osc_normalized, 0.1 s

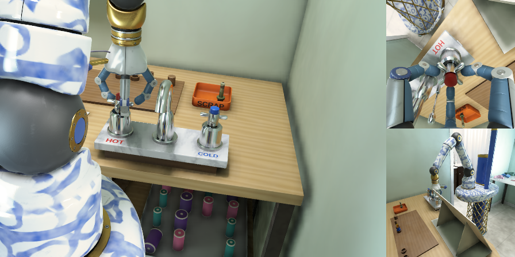R 453 0 956, 0 0 -100, 98 22 0, 43, tips 0 -30 132, 26 15 132, -26 15 132. Base. Camera -282 -191 1372, 85 4 -52, 11 -99 10

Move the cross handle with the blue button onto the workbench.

[0.000, 0.000, 0.125, 0.000, 0.000, 0.000, 0.38, 0.000, 0.000, 0.000, 0.000, 0.000, 0.000, 0.000, 0.000, 0.000, 0.000, 0.000, 0.000]
